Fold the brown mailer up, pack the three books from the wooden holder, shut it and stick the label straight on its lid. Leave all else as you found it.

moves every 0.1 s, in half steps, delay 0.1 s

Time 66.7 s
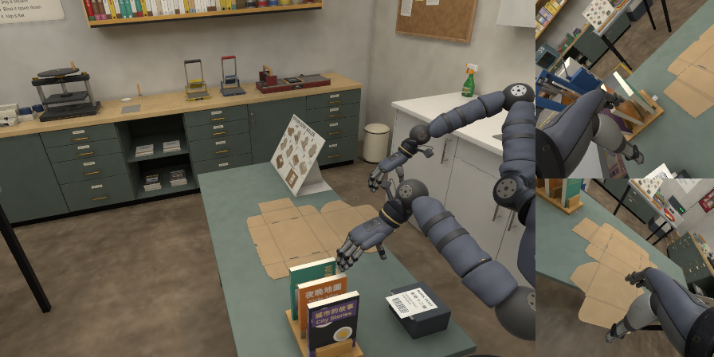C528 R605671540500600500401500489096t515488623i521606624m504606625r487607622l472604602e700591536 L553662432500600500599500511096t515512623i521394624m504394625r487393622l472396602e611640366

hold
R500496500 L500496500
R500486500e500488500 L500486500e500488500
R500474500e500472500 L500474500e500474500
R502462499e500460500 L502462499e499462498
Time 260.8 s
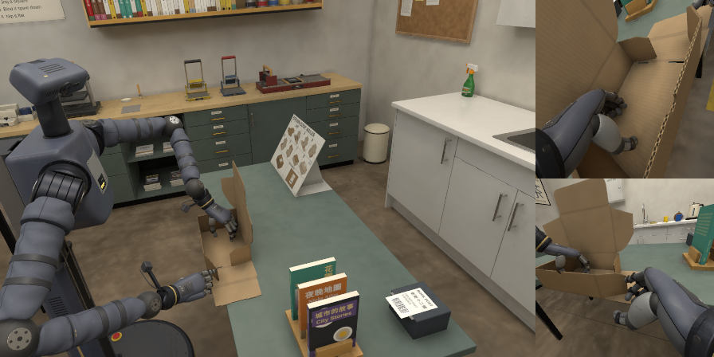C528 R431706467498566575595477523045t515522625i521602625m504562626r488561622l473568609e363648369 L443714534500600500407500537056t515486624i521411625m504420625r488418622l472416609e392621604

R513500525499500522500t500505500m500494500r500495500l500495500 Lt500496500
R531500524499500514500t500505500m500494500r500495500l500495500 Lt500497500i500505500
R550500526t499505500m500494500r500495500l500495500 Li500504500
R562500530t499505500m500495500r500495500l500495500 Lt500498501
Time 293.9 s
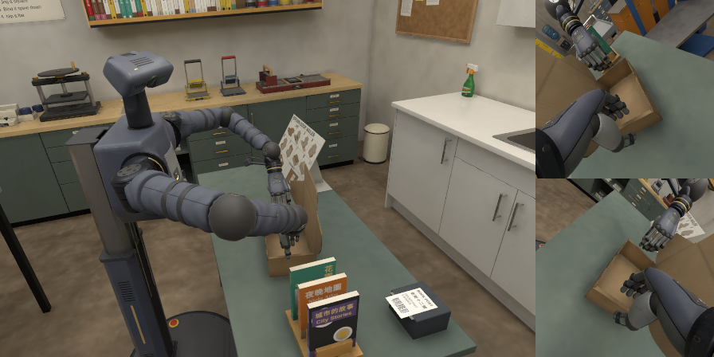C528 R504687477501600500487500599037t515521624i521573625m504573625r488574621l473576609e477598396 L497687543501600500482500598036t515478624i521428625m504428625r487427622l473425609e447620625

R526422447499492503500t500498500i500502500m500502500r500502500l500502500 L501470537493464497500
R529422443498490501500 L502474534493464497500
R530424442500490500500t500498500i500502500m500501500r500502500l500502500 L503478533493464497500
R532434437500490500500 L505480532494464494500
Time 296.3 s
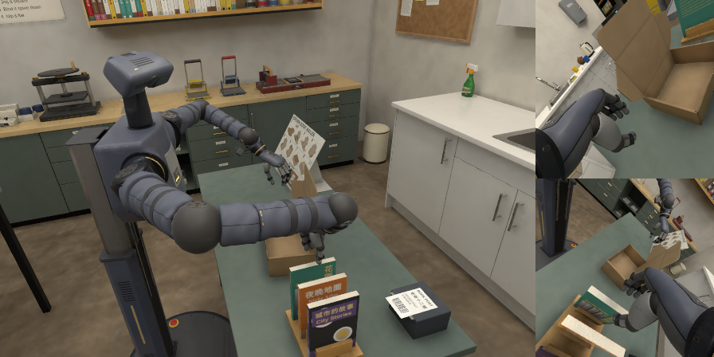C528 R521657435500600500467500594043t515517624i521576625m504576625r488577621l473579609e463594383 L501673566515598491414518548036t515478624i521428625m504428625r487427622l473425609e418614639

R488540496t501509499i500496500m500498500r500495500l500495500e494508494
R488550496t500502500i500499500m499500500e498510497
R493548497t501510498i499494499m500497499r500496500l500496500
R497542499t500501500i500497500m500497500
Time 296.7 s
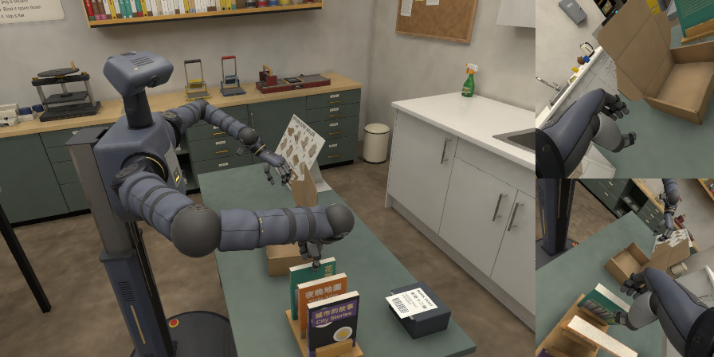C528 R519665434500600500467500594037t515522624i521574625m504575625r488572621l473574609e462595382 L501673566515598491414518548036t515478624i521428625m504428625r487427622l473425609e418614639

R500534500i500497500m500496500
R500518500i500500501m500501501
Rt500510498i500494499m500499500
Rt500499500i500499500m500498500
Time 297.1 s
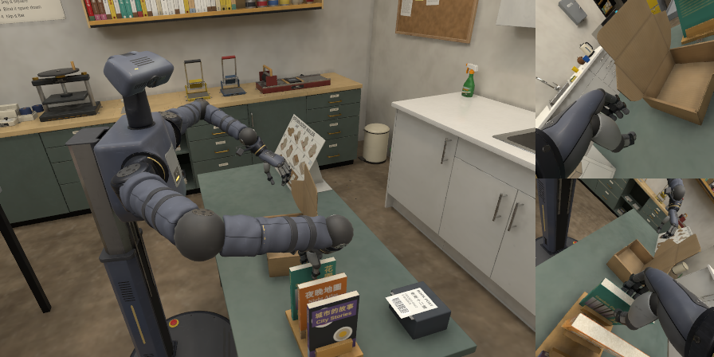C528 R519671434500600500467500594032t515525624i521570626m504573625r488570621l473572609e463598382 L501673566515598491414518548036t515478624i521428625m504428625r487427622l473425609e418614639

R500500500t500505499i500496499r500495500l500495500
Rt499498501i500498500m500498500r500497500l500497500
Rt500501501i500496500m500496500r500496500l500495500
Rt500500501m500496500r500496500l500495500
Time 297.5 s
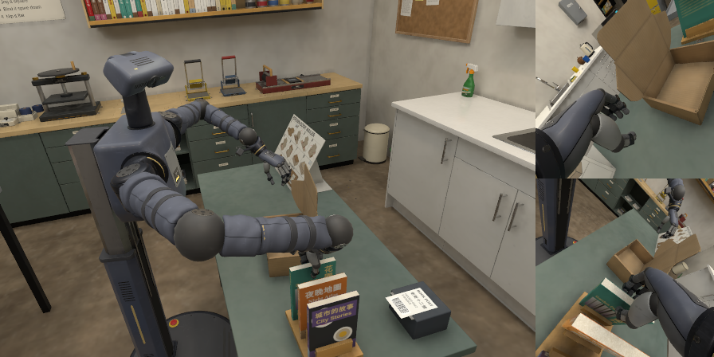C528 R519671434500600500467500594024t515528623i521566625m504570625r488567621l473569609e463598382 L501673566515598491414518548036t515478624i521428625m504428625r487427622l473425609e418614639

Rt500502500i500497500m500496500
Rt500503500i500496500m500496500r500496500l500495500
Rt500503500m500496500r500496500l500496500
Rt500503500i500496500m500496500r500496500l500496500
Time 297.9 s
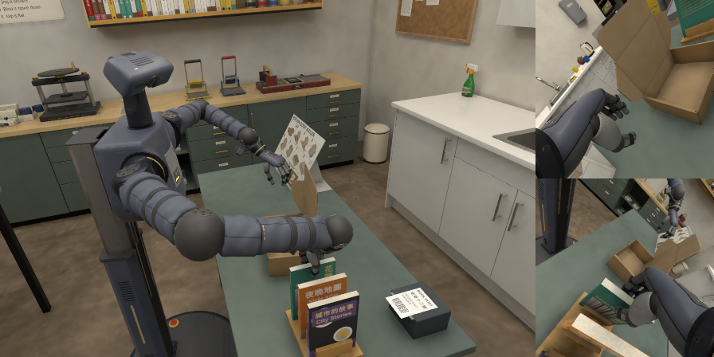C528 R519671434500600500467500594017t515530624i521561625m504564625r488562621l473563609e463598382 L501673566515598491414518548036t515478624i521428625m504428625r487427622l473425609e418614639

Rt500504500i500496500m500496500r500496500l500496500
Rt500499500i500501500m500496500r500496500l500496500
Rm500496500r500496500l500496500
Rm500495500r500498500l500496500
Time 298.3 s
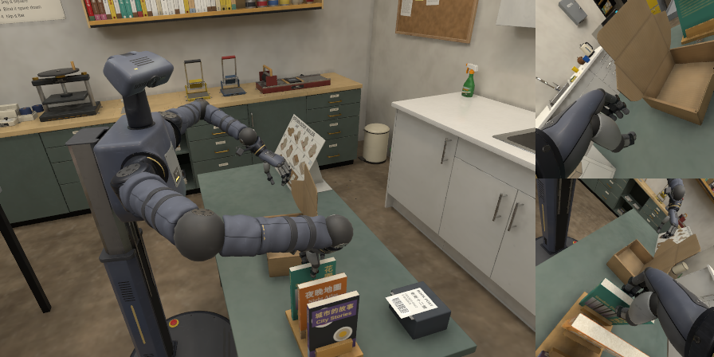C528 R519671434500600500467500594015t515530624i521561625m504559625r488558622l473558609e463598382 L501673566515598491414518548036t515478624i521428625m504428625r487427622l473425609e418614639

Rm500495500r500501500l500496500
Rt500506499i500498500m500500499r500499500l500501500
Rt501519494i499491497m500498498r500498499
Rt503530489i499486495m500494497r500497499
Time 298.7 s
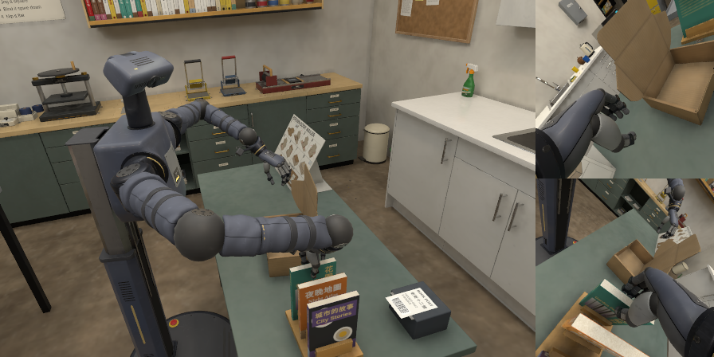C528 R519671434500600500467500594014t515530624i521560625m504558625r487557622l473555609e463598382 L501673566515598491414518548036t515478624i521428625m504428625r487427622l473425609e418614639

Rt503531487i499486494m501490496r501495498
Ri500485494m501489495l499499500
hold
hold
R497478499
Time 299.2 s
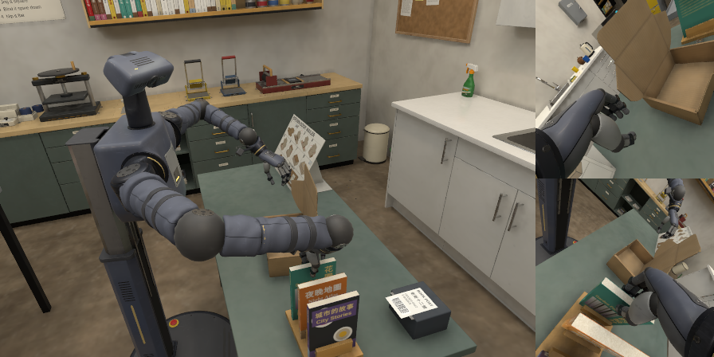C528 R519671434500600500467500594010t516533624i521559625m504558625r488557621l472556609e463598382 L501673566515598491414518548036t515478624i521428625m504428625r487427622l473425609e418614639

R497438499
R499406503
R498394504
R487412522500506500500
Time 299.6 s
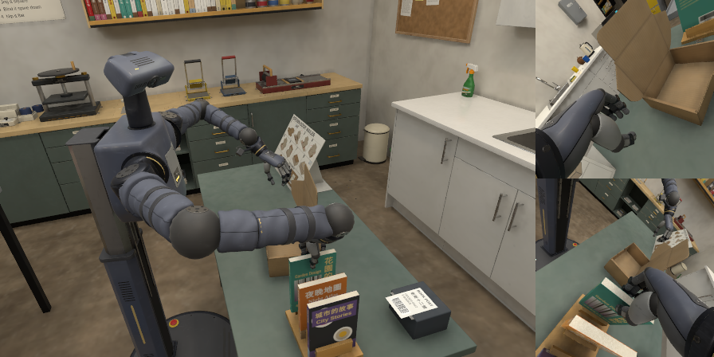C528 R519660434500600500467500594010t516533624i522559625m504558625r488557622l472556609e461595381 L501673566515598491414517548036t515478624i521428625m504428625r487427622l473425609e418614639

R473446551500516500500e481474492
R461476575500522500500
R454492583500524500500
R463498567503518501500
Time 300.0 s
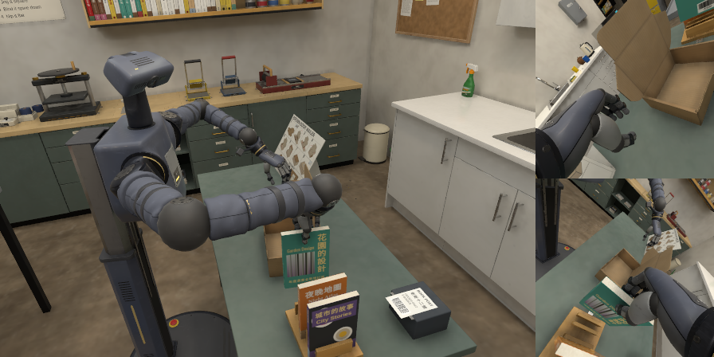C528 R514647443500600499476501597010t517533624i522559625m504557625r488556621l472556609e458589380 L501673566515598491414518548036t515478624i521428625m504428625r487427622l473425609e418614639

R483500534503510501500
hold
hold
R499498498
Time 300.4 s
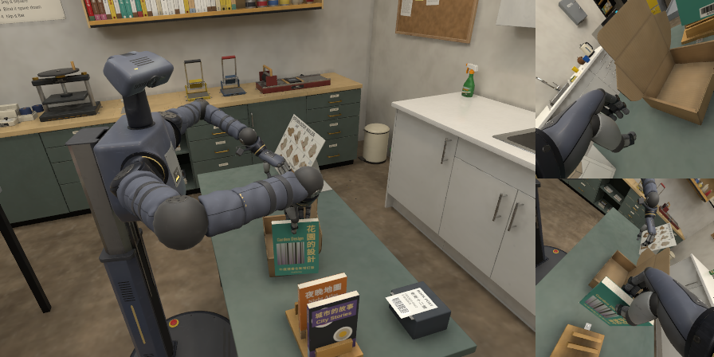C528 R509647452500600500485500599010t517533624i522559625m504557625r488556621l472556609e457589379 L501673566515598491414518548036t515478624i521428625m504428625r487427622l473425609e418614639

R496498524503498501500
R493500562509498499500
R492502591513496499500
R493502600514496501500e542494535
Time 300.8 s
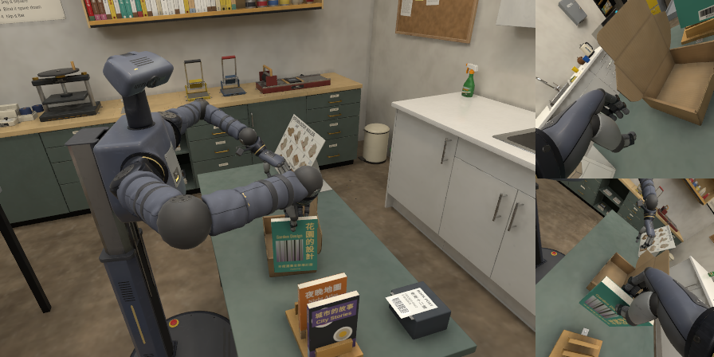C528 R509648458500600503484497599010t517533624i522559625m504557625r488556621l472556609e459589381 L501673566515598491414518548036t515478624i521428625m504428625r487427622l473425609e418614639

R491502601515496502500e544494539
R492502598516498500500t500529487i498484494
R493506593521498499500
R497512588529498501500
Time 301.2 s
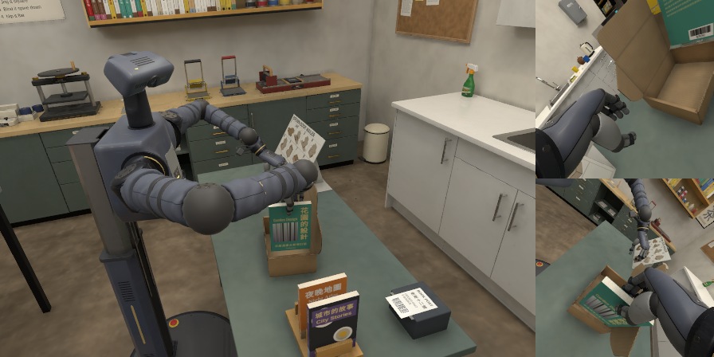C528 R507648480499599513481487597010t517533624i521559625m504557625r488556621l472556609e469588389 L501673566515598491414518548036t515478624i521428625m504428625r487427622l473425609e418614639

R501526576534500503500
R503542559536500502500
R501556544536500502500
R500564535536502502500
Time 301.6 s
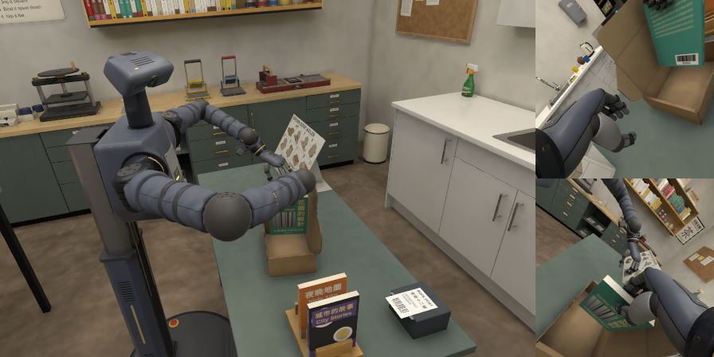C528 R506654497496594535481465592010t517534624i520560625m504557625r488555621l472556609e475599394 L501673566515598491414518548036t515478624i521428625m504428625r487427622l473425609e418614639

R497576523536502502500t499528488i500482493m500489495
R498590508536500502500
R500592496533500501500
R500586493529500501500
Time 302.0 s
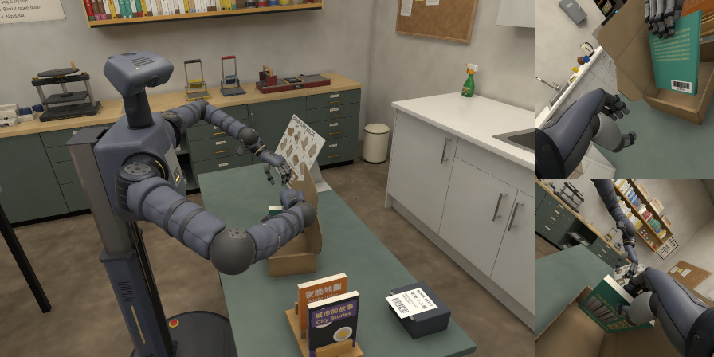C528 R506670504495582558482442580009t517534623i520560625m503557625r488555621l472556609e474622395 L501673566515598491414518548036t515478624i521428625m504428625r487427622l473425609e418614639

R500572488523500503500
R500562484517500501500t498527488
R500554477506500499500
R500550472490500499500
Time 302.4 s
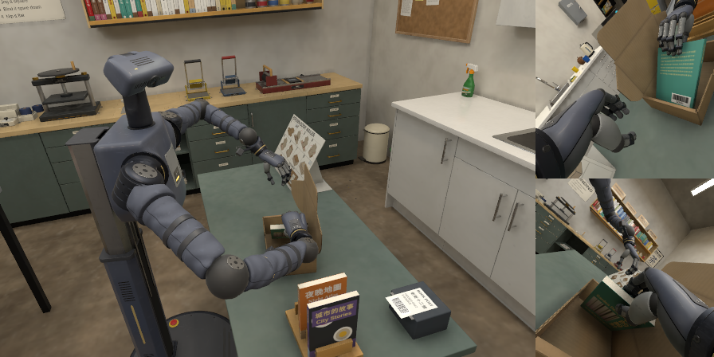C528 R507686501494570571483429569010t516534624i520560625m503557625r488555621l472556609e469639397 L501673566515598491414518548036t515478624i521428625m504428625r487427622l473425609e418614639

R502538476484502500500t498525490i501487495m501491496r500499500
R503522486487504501500t498523491i501490496m501493497r500501500
R501512495490504503500t499513497i500495499m501496499r500501500
R499506498490504503500t500501500i499500500m500499500r500499500
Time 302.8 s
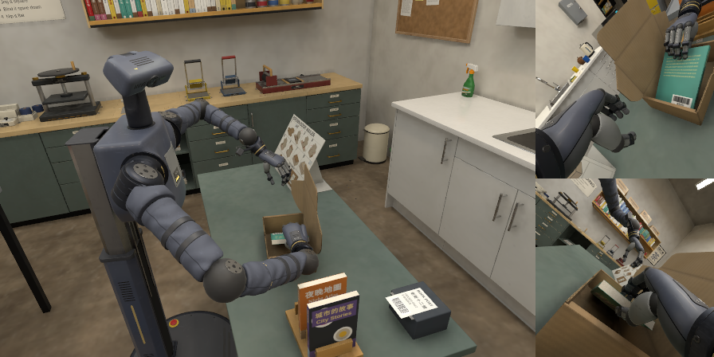C528 R507693497495574567484433573012t515531624i521558625m504557625r488555621l472556609e468640396 L501673566515598491414518548036t515478624i521428625m504428625r487427622l473425609e418614639

R499506498490504503500t500499500i499502500m499501500r500501500l500502500
R502504499490504503500t500499499i499503500m499502500r500502500l500504500
R502502499492504502500t500502499i500501500m500501500r500501500l500502500
R502500499492504502500t500501499i500502500m500502500r500502500l500502500
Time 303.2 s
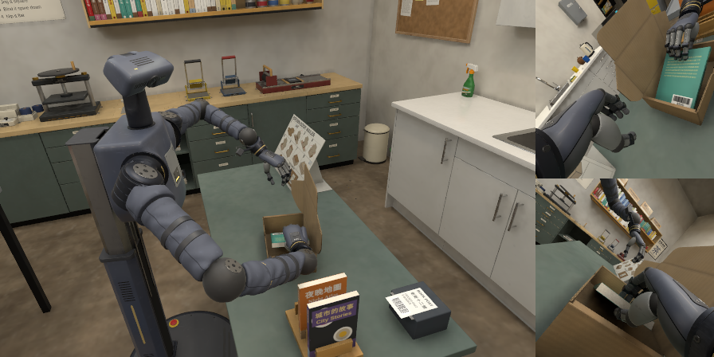C528 R507695496495577563488437576018t515526625i520560625m503558625r488556621l472558609e468639396 L501673566515598491414518548036t515478624i521428625m504428625r487427622l473425609e418614639

R501502497492504502500t500497499i500506500m500509499r500509500l500511500
R501502497492504502500i501507501m501511500
R499502498491502501500t500496500i501508501m501510501r500510501l500509500
R500500500489502502500m501505501r500508501l500506500
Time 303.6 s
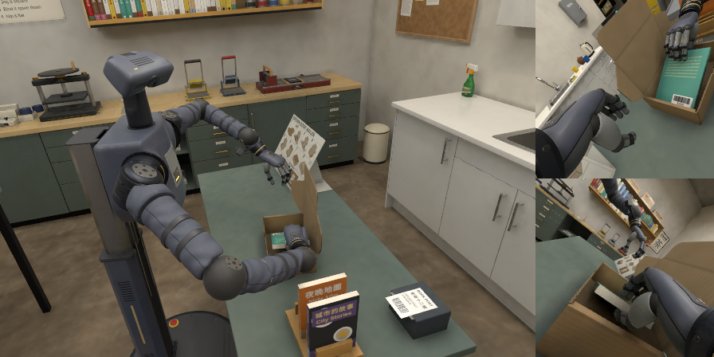C528 R507696495495581559491441580027t515524624i520566625m503566624r488563621l472567609e469637395 L501673566515598491414518548036t515478624i521428625m504428625r487427622l473425609e418614639

R500502500487502501500t501496500i500505500m500504500r500508501l500506500
R499502503484502500500
R498502504483500499500t501495500i500505500m500504500r500506500l500505500
R499502503483500499500t500497500l500504500
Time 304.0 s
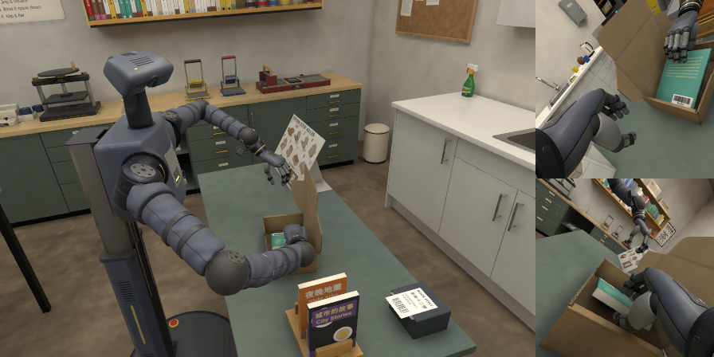C528 R507697495495586551493449586039t515518624i520572626m504573625r488573622l472575609e471633395 L501673566515598491414518548036t515478624i521428625m504428625r487427622l473425609e418614639

R501504502482500497500t500496500i500505500m500505500r500505500l500505500
R501504502480500498500t500497500
R498504501480500498500t500496500i500505500m500505500r500505500l500505500
R498504504480500498500
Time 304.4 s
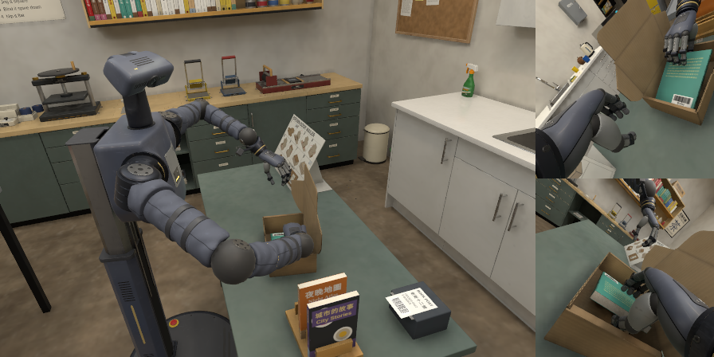C528 R507698495497592539492461592050t515512624i521577626m504578625r488578622l472580609e475626397 L501673566515598491414518548036t515478624i521428625m504428625r487427622l473425609e418614639

R499504503481500500500t500496500i500505500m500505500r500505500l500505500
R499504503481500500500
R499504503478500499500t499495499i500505499m500505500r500505500l500504500
R500504500475500497500
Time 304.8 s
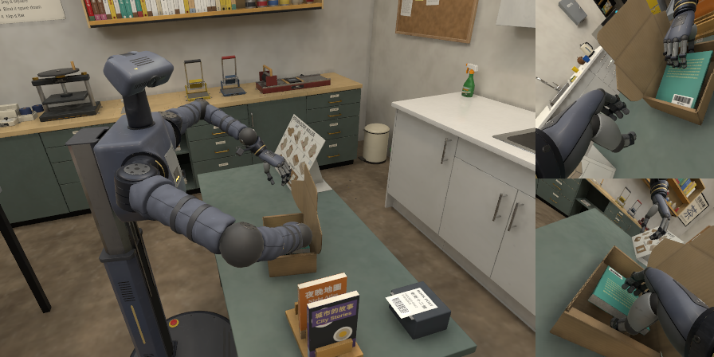C528 R507699495497597526492474596061t515507624i521583626m504583625r488584622l472586609e480618401 L501673566515598491414518548036t515478624i521428625m504428625r487427622l473425609e418614639

R500480493477500497500t500504500i500498500m500499500r500498500l500498500
R502438487t501513500i500492500m500495500
R504416472497498499500t501522499i500488500m500493500r500494500l500494500
R506420448497494499500t502530495i500485498m500491499
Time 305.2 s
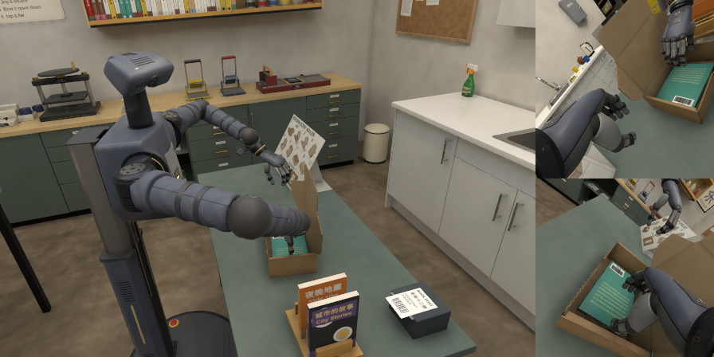C528 R507694494499599512492488599057t515510624i521582625m504583625r488584622l472585609e484604406 L501673566515598491414518548036t515478624i521428625m504428625r487427622l473425609e418614639

R507428430496492500500t499497500i500501500m500498500l500498500
R510434424496492500500t499488502r500498500l500499500
R514438422496492500500t499485502i500506501m500501500r500497500l500498500
R514438422496490500500t500495501
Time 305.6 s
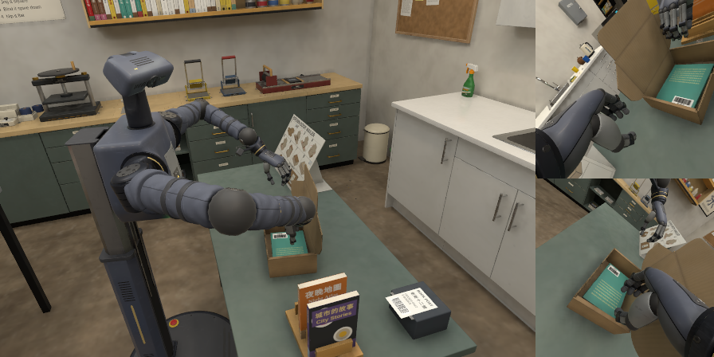C528 R509678480499600510487490599041t515521624i521576625m504578625r488580622l473582609e476595395 L501673566515598491414518548036t515478624i521428625m504428625r487427622l473425609e418614639

R514440422496490500500t500503500l500498500
R514442419496490500500t500508499i500497500m500499500
R517450415496490500500t500502500i500499500m500500501
R523462409496492500500t500497500m500499500
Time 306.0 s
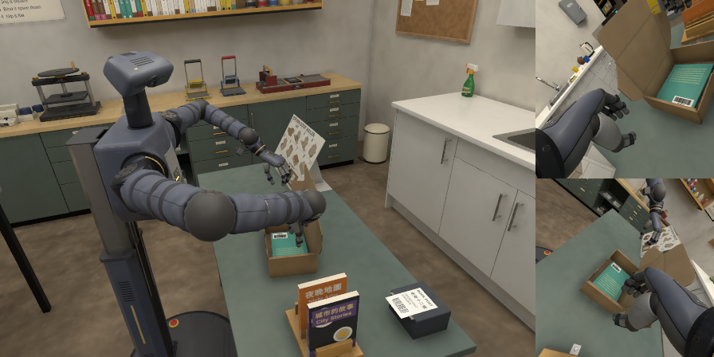C528 R512665463499600507480493598042t515520624i521577625m504578625r488578622l473579609e467591387 L501673566515598491414518548036t515478624i521428625m504428625r487427622l473425609e418614639

R528474406496492500500m500499500
R529482405496490500500m500499500
R529484405496490500500t500499500
R528484404496492500500
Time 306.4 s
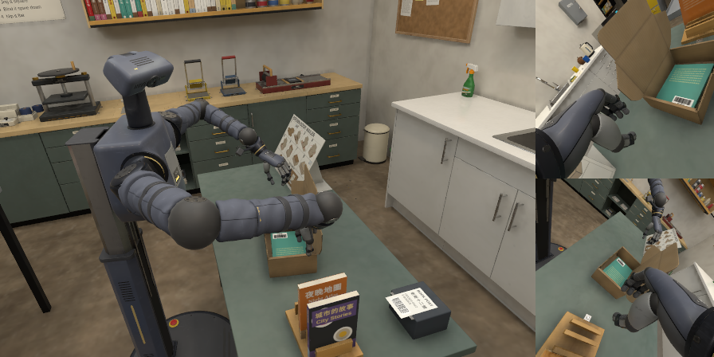C528 R517658444500600504474496596044t515517624i521576625m504577625r488578622l473579609e462591382 L501673566515598491414518548036t515478624i521428625m504428625r487427622l473425609e418614639

R526488403495492499500
R520492402495490499500
R512496423496492500500
R505500462
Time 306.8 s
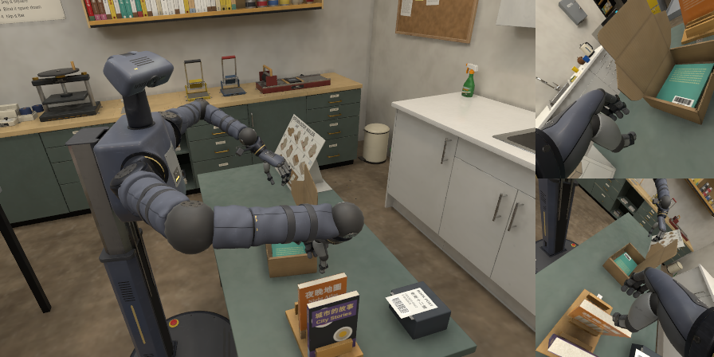C528 R523656423500600501468499595044t515517624i521576625m504577625r488578622l473579609e460593381 L501673566515598491414518548036t515478624i521428625m504428625r487427622l473425609e418614639

hold
hold
hold
R500522500499498498500t500502500i500499500r500497500l500497500
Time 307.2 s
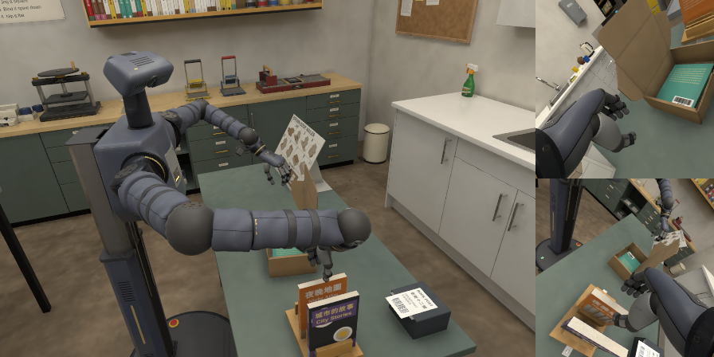C528 R523655418500600500466499594044t515517624i521576625m504577625r488578622l473579609e461593381 L501673566515598491414518548036t515478624i521428625m504428625r487427622l473425609e418614639

R501544497t501510499i500495500m500498500r500494500l500495500
R501554497500498500500t500505500m500495500
R502550499t500503500i500496500r500496500l500496500
R500542500t500498500i501500500m500498500
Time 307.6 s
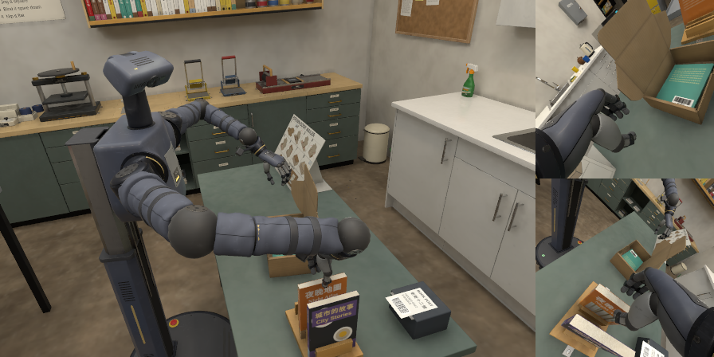C528 R524663418500600500465500594035t516524624i521572625m504574625r488573622l473575609e462596381 L501673566515598491414518548036t515478624i521428625m504428625r487427622l473425609e418614639

R498534501t500506499i500497500m500499500
R498520501t500501500i500499500m500498500
Rt500505500i500497500
Rt500498501i500500501
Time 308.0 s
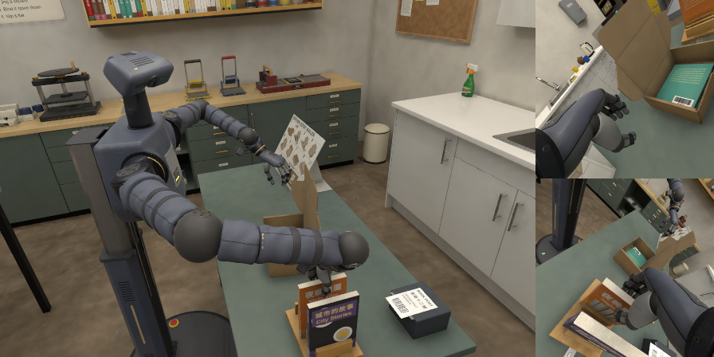C528 R523670418500600500465500594030t515526623i521570625m504571625r488571622l473573609e463598382 L501673566515598491414518548036t515478624i521428625m504428625r487427622l473425609e418614639

Rt500505500i500497500m500499500r499494500l500494500
Rt500501500i500497500m500497500r499496500l500497500
Rt500504500i500494499m500495500r500494500l500495500
Rt500503500i500495500m500495500r500494500l500495500
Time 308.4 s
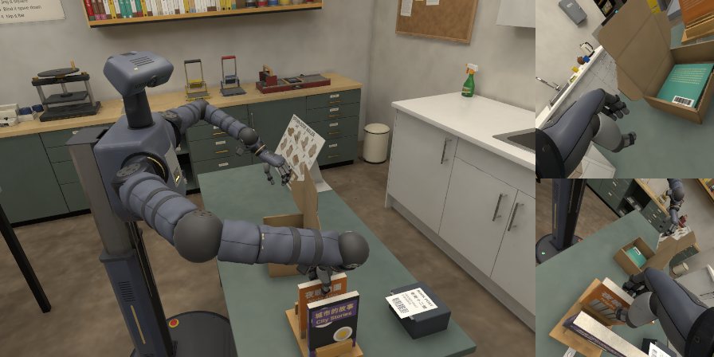C528 R524670418500600500465500594024t515528624i521567625m504568625r487567622l473569609e463598382 L501673566515598491414518548036t515478624i521428625m504428625r487427622l473425609e418614639

Ri500495500m500495500r500494500l500495500
Rt499503500i500496500m500495500r500494500l500494500
Rt499503500i500495500m500495500r500494500l500494500
Rt500503500i500495500m500495500r500494500l500494500
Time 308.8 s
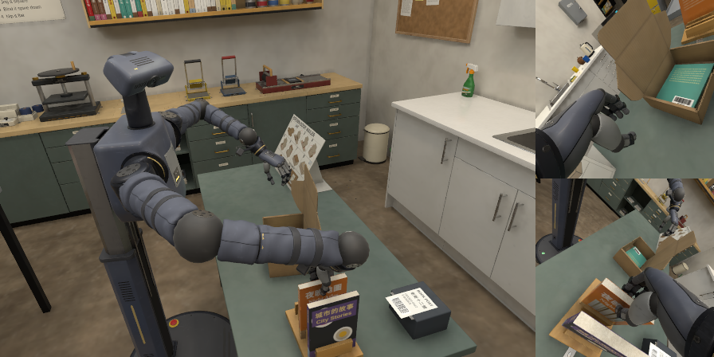C528 R524670418500600500465500594015t515531624i521561625m504562625r487559622l473562609e463598382 L501673566515598491414518548036t515478624i521428625m504428625r487427622l473425609e418614639

Rt500499500i500501500m500495500r500494499l500494500
Rt500499500i500501500m500495500r500499499l500494500
Rm500495500
Rt501512497i500493498m500499499r501498499l500499500
